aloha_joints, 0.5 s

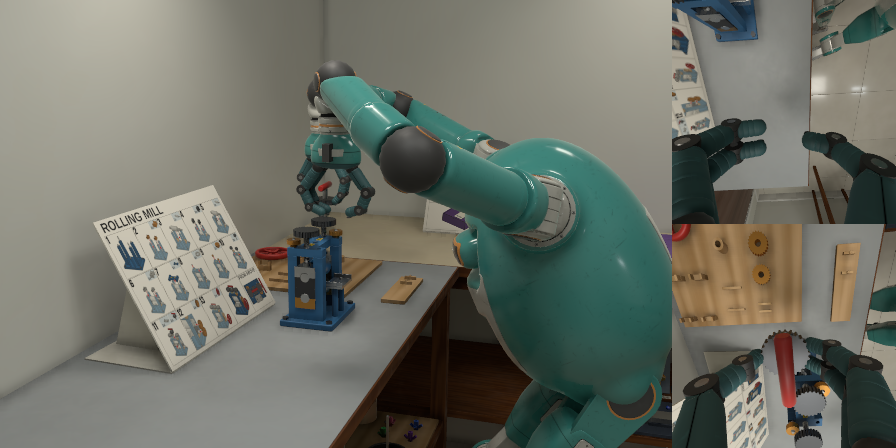R joints 127 76 -75 106 -67 99 76, 468 -204 1033, 0 0 -100, -96 27 0, 42, tips 0 -30 145, 12 30 146, -12 29 147. L joints 125 79 -63 114 -61 107 -132, 411 210 1075, 0 1 -100, -93 36 1, 34, tips 0 26 130, 12 -25 130, -12 -25 130. Torso joints 393. Base. Camera 313 1592 1369, 7 -97 -22, -100 -7 -1
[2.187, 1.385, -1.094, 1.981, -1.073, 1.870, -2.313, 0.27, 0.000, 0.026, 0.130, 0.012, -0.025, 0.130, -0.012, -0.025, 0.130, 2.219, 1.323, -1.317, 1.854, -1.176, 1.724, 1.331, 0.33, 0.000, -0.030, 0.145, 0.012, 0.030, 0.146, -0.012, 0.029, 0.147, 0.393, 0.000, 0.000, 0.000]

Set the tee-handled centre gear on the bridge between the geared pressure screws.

[2.189, 1.386, -1.093, 1.981, -1.072, 1.870, -2.312, 0.27, 0.000, 0.026, 0.130, 0.012, -0.025, 0.130, -0.012, -0.025, 0.130, 2.352, 0.988, -1.295, 1.632, -1.129, 1.786, 1.487, 0.22, 0.000, -0.008, 0.138, 0.012, 0.012, 0.142, -0.012, 0.012, 0.142, 0.392, 0.000, 0.000, 0.000]
